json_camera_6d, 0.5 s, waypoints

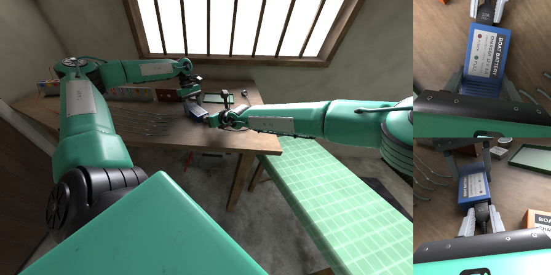R 8 -93 665, -52 -10 85, 79 -42 44, 27. L -67 -142 727, 21 87 44, -79 42 -44, 65. Camera 420, 0 -72 -69
{"right": {"position": [0.008, -0.093, 0.665], "rotation": [-0.308, -0.905, -0.295, 0.795, -0.415, 0.443], "gripper": 0.027}, "left": {"position": [-0.067, -0.142, 0.727], "rotation": [0.573, 0.257, -0.778, -0.791, 0.421, -0.444], "gripper": 0.065}}

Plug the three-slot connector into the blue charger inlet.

{"right": {"position": [0.010, -0.092, 0.664], "rotation": [-0.308, -0.905, -0.293, 0.795, -0.415, 0.443], "gripper": 0.054}, "left": {"position": [-0.068, -0.141, 0.728], "rotation": [0.576, 0.260, -0.775, -0.791, 0.416, -0.449], "gripper": 0.094}}
